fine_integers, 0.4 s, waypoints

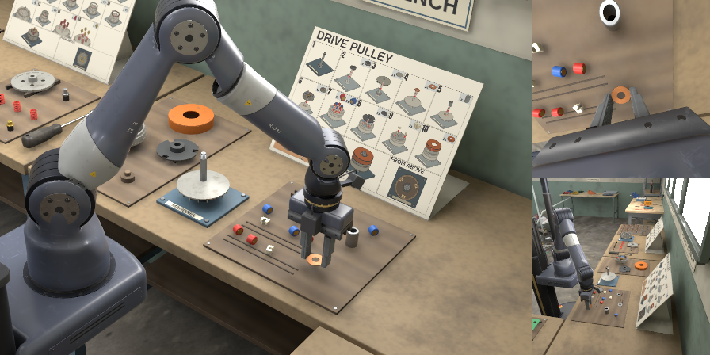R 379 -323 32, -1 0 -100, 8 -100 0, 33. Base. Camera -681 -969 1000, 68 49 -54, 61 -79 5
37873,-32345,3210,-31360,-1235,79,3269,0,0,0

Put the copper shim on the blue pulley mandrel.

38573,-26910,12269,-31342,-1288,98,2287,-4,-11,0
